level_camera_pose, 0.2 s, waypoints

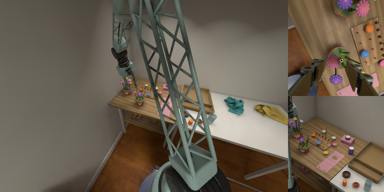R -101 526 746, 22 97 7, 75 -21 63, 56. Base. Head -28 40. Camera 740, 0 64 77, 100 0 0
R475631437522597507575479563056 B500500500 E500500

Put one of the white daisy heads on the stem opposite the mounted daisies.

R478627446519598506575482564056
